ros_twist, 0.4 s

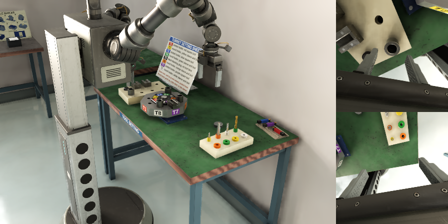R 384 -425 352, 0 0 -100, 0 -100 0, 110. L 332 253 126, 0 0 -100, -73 -69 0, 60. Base. Camera -513 -1501 889, 48 75 -45, 84 -54 0

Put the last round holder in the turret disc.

right_twist: {linear: {x: 0.000, y: 0.000, z: 0.000}, angular: {x: 0.00, y: 0.00, z: 0.00}}
right_gripper: {position: 0.110}
left_twist: {linear: {x: 0.002, y: -0.003, z: -0.048}, angular: {x: 0.00, y: 0.00, z: 0.00}}
left_gripper: {position: 0.060}
cmd_vel: {linear: {x: 0.000, y: 0.000}, angular: {z: 0.000}}
